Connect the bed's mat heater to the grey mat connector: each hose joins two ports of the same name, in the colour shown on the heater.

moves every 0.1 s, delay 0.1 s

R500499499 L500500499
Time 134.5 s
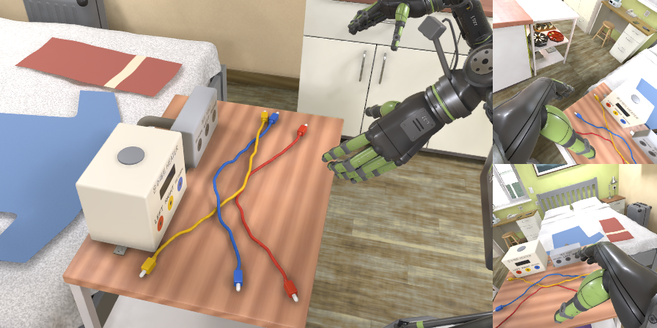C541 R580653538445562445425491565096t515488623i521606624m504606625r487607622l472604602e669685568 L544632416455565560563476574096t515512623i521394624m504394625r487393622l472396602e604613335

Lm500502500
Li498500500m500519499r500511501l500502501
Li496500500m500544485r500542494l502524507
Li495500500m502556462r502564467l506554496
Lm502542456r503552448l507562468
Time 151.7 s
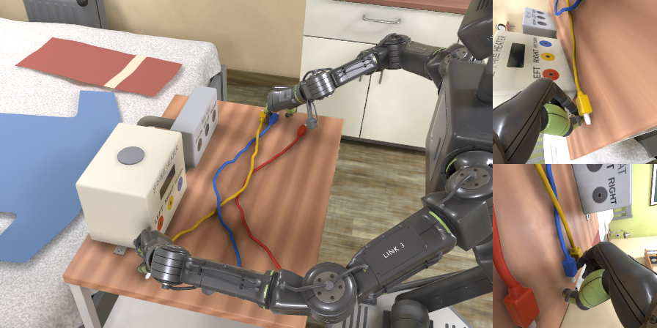C541 R530741579504583555400500507021t515522624i515572625m506543574r490540566l479539560e615697596 L448741437440579512481500402000t514460624i517451625m506456568r490459561l478460555e539694386

R511498499 L521503492l501499498
R511498499 L521503493t508466482m500500497r500499497l500499498
R509497499 L519503493i507533479l500499498
R503491499 L516503494t509467482m500499498
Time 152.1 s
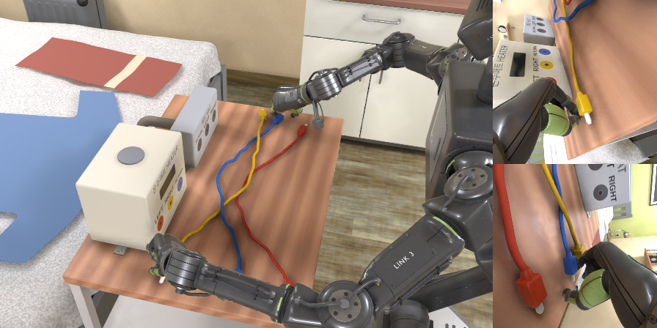C541 R535741578504583555400500507021t515522624i515573625m506543574r490540566l479539560e618696597 L455741434439579512481500402000t510457623i517452624m506456564r490458557l478458552e544695377

R496484498 L513502495r499499499l500500499
R486479496 L508497497499499500500
R478479494 L503490498500497500500t508496499i501502499
R473482492 L501489500500493500500t506507502i499490504m500500502r500501502l501501501
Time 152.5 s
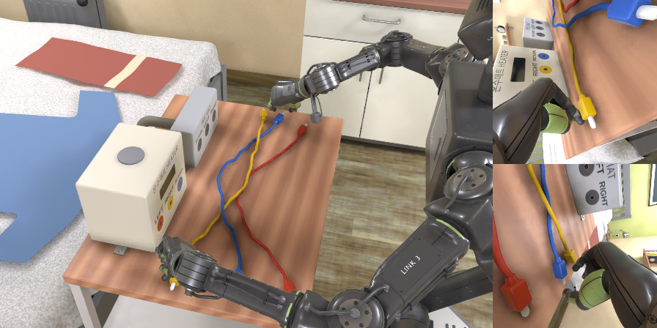C541 R531734577504583555400500507021t515522624i515573625m506543574r490540566l479539560e615695597 L459741432440579510482499402000t509445617i520467618m506455563r490457556l478458551e548695372

R472487492 L502491501500489500500t504523505i498478507m500501507r500501504l501501503
R477492494 L502492502501485499500t502531505i497464507r501503507l501502507e502488492
R484495496 L502492503501483499500t502530505i497468506m500500506r500502507e502488493
R493497498 L502491503501482499500t505521503i498474503m500500505r500501505
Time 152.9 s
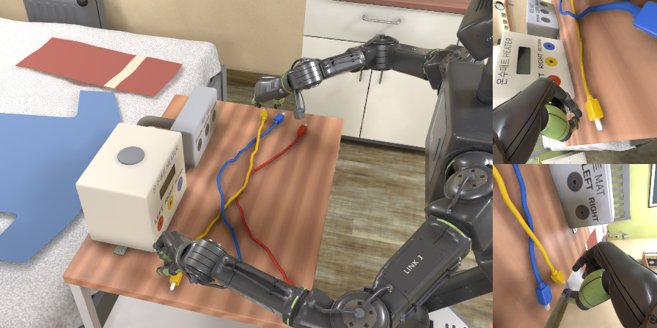C541 R520730575504583555400500507021t515522624i515573625m506543574r490540566l479539560e604696592 L459737432440580500501500400003t510467622i518442625m506456569r490460562l479460556e549691368

L503492503501482499500t503507501m500500502r500500502l500500502
L503492503501482499500t503502501m500500502r500500502
L502492503501482500500i499499500m500501502
L501493503501482499500t501499500
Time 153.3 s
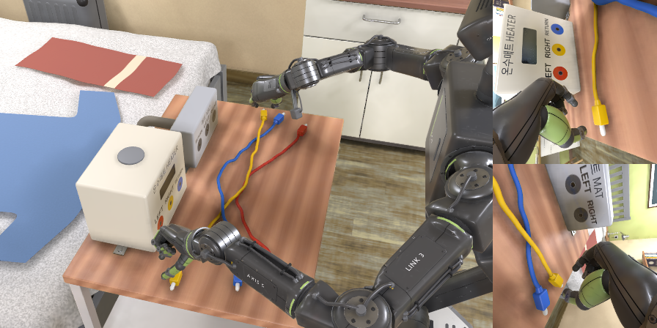C541 R518729574504583555400500507021t515522624i515573625m506543574r490540566l479539560e602696591 L460734433442580485527501404024t514480624i516426626m506456573r490460565l478460559e549688367

L501493503501481499500
L502492503500481499500i500501500
L503492503500482499500
L502493503501482500500i500501500
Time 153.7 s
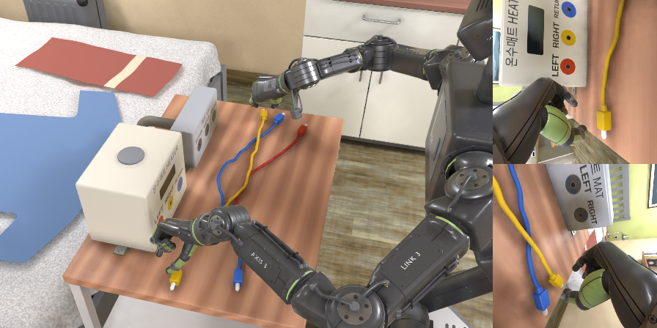C541 R518729574504583555400500507021t515522624i515573625m506543574r490540566l479539560e602696592 L460732434450581470552501415022t514479624i516427625m506457574r490460566l478460559e547690370

L502493503501482500500i499501500
L502493503501482499500
L503493503500482499500
L503494504500482499500t501500501
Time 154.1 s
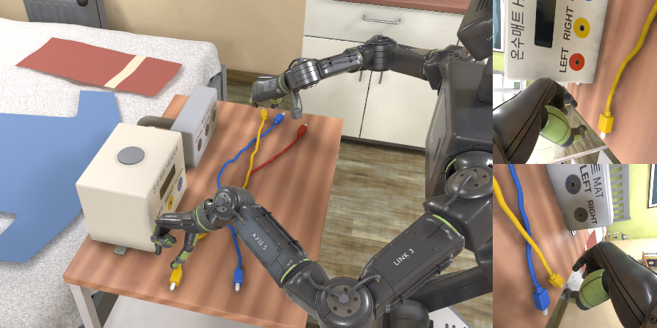C541 R518729574504583555400500507021t515522624i515573625m506543574r490540566l479539560e602696592 L461729434460582459573501432022t514479624i515427626m506457574r490460566l478460559e544691375

L504495504501482499500
R500499500 L504497504501482499500
L504499504500482500500e489500521
L503502503500482500500
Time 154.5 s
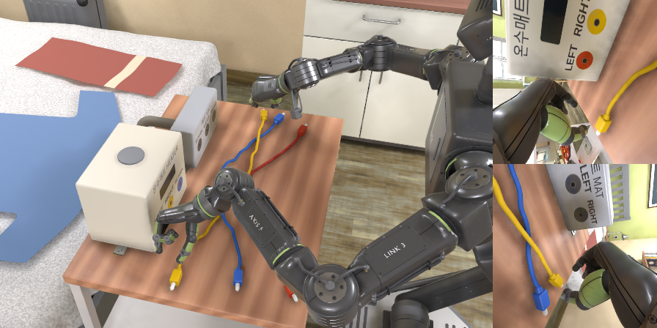C541 R518729574504583555400500507021t515522624i515573625m506543574r490540566l479539560e602696592 L463728436474583451589501454022t515479625i515427626m506457574r490460566l478460559e540693383

L502504502500483499500
L501505501500485499500
L500503500500489499500
L500501500500494499500
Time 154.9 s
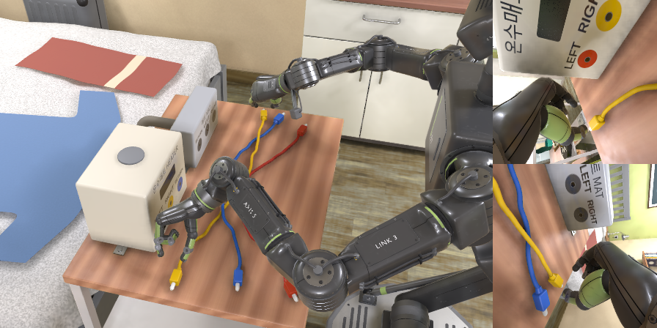C541 R518729574504583555400500507021t515522624i515573625m506543574r490540566l479539560e602696591 L464730436487583446597500477022t515479625i515427626m506457574r490460566l478460559e536694392

L501499500500498500500
hold
hold
hold
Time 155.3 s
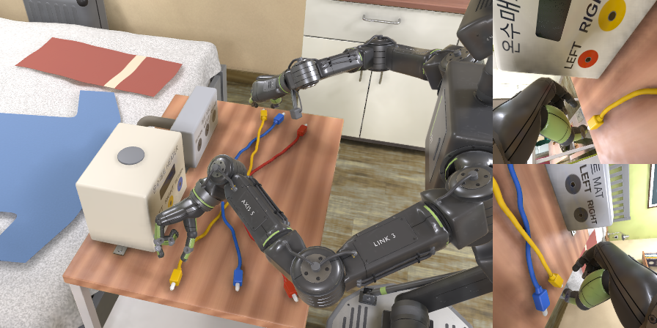C541 R518729574504583555400500507021t515522624i515573625m506543574r490540566l479539560e602696591 L464730437489583446598500480022t515479625i515427626m506457574r490460566l478460559e535694394

hold
R502499500 L500500499
R502498499
L500499499
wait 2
R501499500
R500500501 L503499497
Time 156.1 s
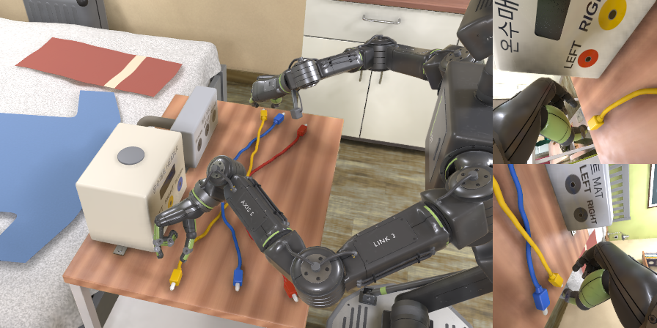C541 R519729574504583555400500507021t515522624i515573625m506543574r490540566l479539560e602696592 L464730436489583446598500480022t515479625i515427626m506457574r490460566l478460559e535694394

R499503504499499500500 L506499493
R499507505499498500500 L507503491500501500500
R500510504500497500500 L506508493
R500512502500496500500 L504512495500502500500
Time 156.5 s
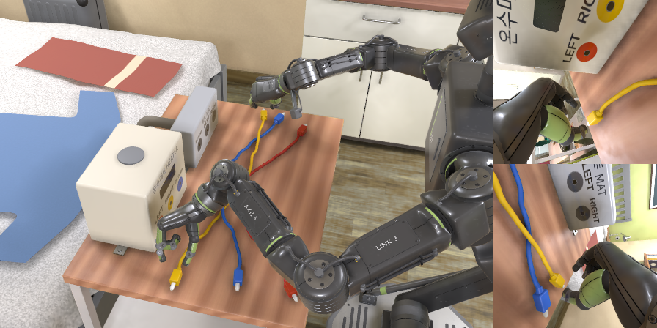C541 R518732576503584554400500505021t515522624i515573625m506543574r490540566l479539560e603696592 L465731434489583446598500479022t515479625i515427626m506457574r490460566l478460559e537694391

R500513500500497500500 L502514498
R501513500500498500500e502501500 L501515499
R501511499 L501513500
R500507500t500506500i500495500 L501510500t500494500i500506500
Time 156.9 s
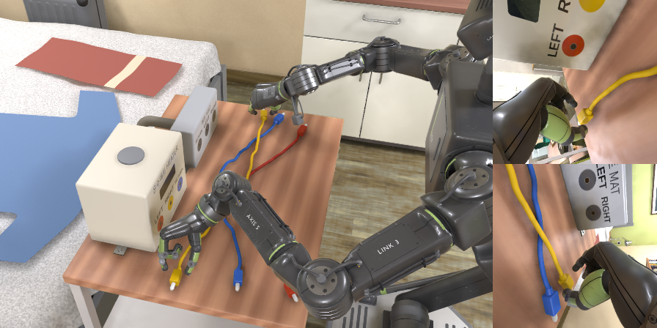C541 R518738576501584555400501501021t515522624i515573625m506543574r490540566l479539560e605697592 L466738433488583446597500478022t515479625i515427626m506457574r490460566l478460559e538697389

R501506499 L501508500
R501504499i500495500 L501505500t500494500i500506500
Rt500504500i500495500 Lt500494500i500506500
Rt500504500i500495500 L501499499t500495500i500506500
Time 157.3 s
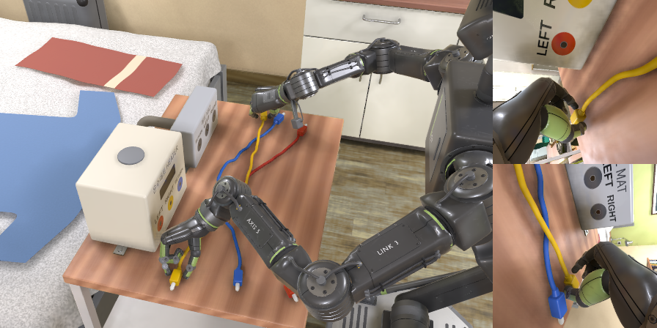C541 R518740576501584554400500501013t515528624i515568625m506543574r490540566l479539560e606698592 L466741433488583446597500478013t515473625i515433626m506457574r490460566l478460559e539699390

Rt500504500i500495500 Lt500495500i501506500
Rt500504500i500494500 Lt500494500i501506500
Rt500504500i500494500 Lt500494498i501506498
Rt501505498i501494498 Lt501485495i502515495m500500497r500499498l500500498
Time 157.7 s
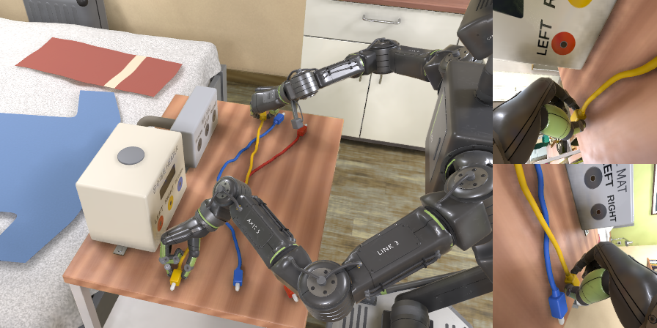C541 R518740576501584554400500501007t515531625i515563626m506543574r490540566l479539560e606698592 L466741433488583446597500478007t515469625i516438626m506457574r490460566l478460559e539699390

Rt501514495i502486495m500500498r500500498l500500498 Lt502477490i504523490r500500497
Rt503523491i504478491m500500497r500500497l501500497 Lt502475490i504524490m500500497l501500497
Rt503525491i504477491 Lt503475490i504526489m500500497r500500497
R501497500i505477490m500500497r500500497l501501497 L501498500t503476491m500500497r500500497l501499498
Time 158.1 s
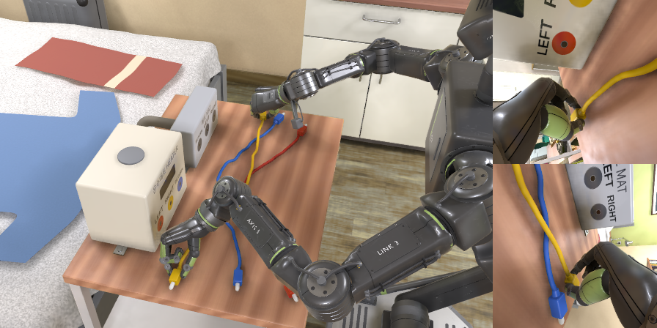C541 R518740576501584554400500501005t515532624i515561625m506544572r490540564l479539557e606698592 L466741433488583446597500478004t515467624i519438626m506457571r490460563l479460557e539699390

R501494500i504477490m500500497r500500497 L501494500t504476491m500500497r500500497l501499498
R501489500m500500497l500500498 L501488500i505525490m500500497r500500497l500500498
R501485499t506522491i492478489m500500497r500500497l500500498 L500483499m500500497l500500498
R501480500 L500480499m500500497r500499497l500500498
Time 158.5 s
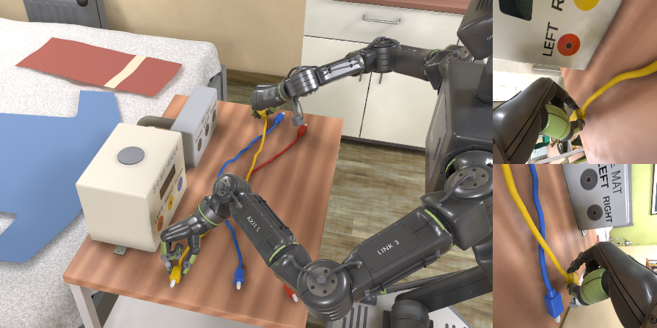C541 R518737576501584555400500501003t511534623i521561626m506544568r490540561l479540555e606698592 L466738433488583446597500478004t515467624i515439626m506456567r490460560l479460554e539698389

R501478500t509522491i499476489m500500497r500501497l500501498 L501478500
R501480500 L502481500m500499497l500499498
R501485500t508523491m500500497l500501498 L501485499r500499498e498492498
R501490500i493475488m500501498r500501498 L501491499
